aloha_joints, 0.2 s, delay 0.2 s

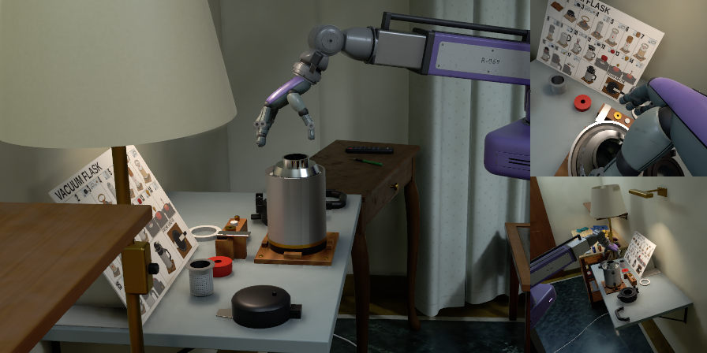R joints -53 100 93 4 -67 27, 420 565 268, -27 19 -94, 83 54 -13, 93, tips 15 -9 122, 21 103 119, 4 104 123, -13 104 119, -28 100 99. Torso joints 706. Base. Camera -707 1891 694, 64 -71 -28, -75 -66 -4
[-0.926, 1.749, 0.093, 0.071, -1.161, 0.464, 1.00, 0.015, -0.009, 0.122, 0.021, 0.103, 0.119, 0.004, 0.104, 0.123, -0.013, 0.104, 0.119, -0.028, 0.100, 0.099, 0.706, 0.000, 0.000, 0.000]

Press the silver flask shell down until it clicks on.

[-1.056, 1.719, 0.088, -0.357, -1.229, 0.820, 1.00, 0.015, -0.016, 0.119, 0.021, 0.110, 0.115, 0.004, 0.111, 0.120, -0.013, 0.112, 0.116, -0.028, 0.107, 0.095, 0.706, 0.000, 0.000, 0.000]
